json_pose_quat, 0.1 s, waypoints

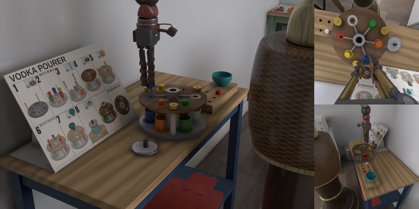R 525 52 991, -1 -1 -100, -7 100 -1, 19. Camera 37 1176 1448, 35 -84 -41, -93 -38 -1
{"arm": {"position": [0.525, 0.052, 0.991], "rotation": [0.007, 0.036, -0.999, 0.004], "gripper": 0.019}}

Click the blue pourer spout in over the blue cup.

{"arm": {"position": [0.525, 0.050, 0.991], "gripper": 0.010}}
